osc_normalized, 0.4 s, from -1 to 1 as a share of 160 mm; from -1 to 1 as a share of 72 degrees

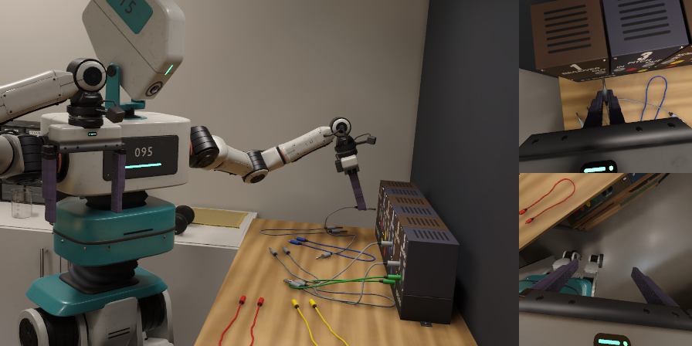R 280 -220 244, 0 0 -100, 0 -100 0, 128. L 204 792 116, 27 21 -94, 63 -78 0, 12. Base. Camera 1340 -817 552, -69 70 -18, 70 71 6

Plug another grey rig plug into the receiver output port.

[0.000, 0.000, 0.000, 0.000, 0.000, 0.000, -1.00, 0.015, 0.015, -0.036, 0.000, 0.000, 0.000, 1.00, 0.000, 0.000, 0.000]
